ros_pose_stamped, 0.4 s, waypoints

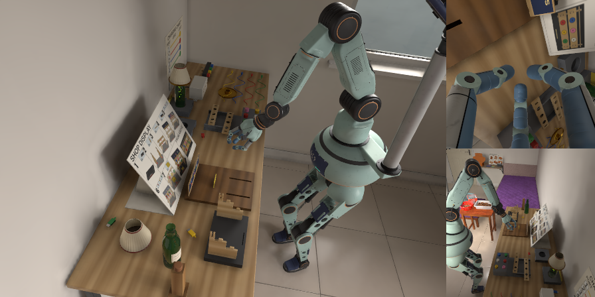R 460 -59 144, 51 -26 -82, 18 -90 40, 20, tips 0 -18 147, 15 9 147, -16 9 147. Base. Camera 793 870 971, -22 -72 -66, -97 22 9
pose: {position: {x: 0.4603, y: -0.0595, z: 0.1440}, orientation: {x: 0.944, y: 0.141, z: 0.242, w: 0.176}}
gripper: {position: 0.0196}
thumb: {thumb_x: 0.0000, thumb_y: -0.0178, thumb_z: 0.1470}
index: {index_x: 0.0154, index_y: 0.0088, index_z: 0.1467}
middle: {middle_x: -0.0155, middle_y: 0.0090, middle_z: 0.1465}
base: {forward: 0.0000, left: 0.0000, turn_left: 0.000}

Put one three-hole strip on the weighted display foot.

pose: {position: {x: 0.4374, y: -0.2223, z: 0.1374}, orientation: {x: 0.925, y: 0.327, z: 0.138, w: 0.138}}
gripper: {position: 0.0197}
thumb: {thumb_x: 0.0000, thumb_y: -0.0177, thumb_z: 0.1470}
index: {index_x: 0.0154, index_y: 0.0094, index_z: 0.1469}
middle: {middle_x: -0.0152, middle_y: 0.0094, middle_z: 0.1467}
base: {forward: -0.0001, left: 0.0002, turn_left: 0.000}
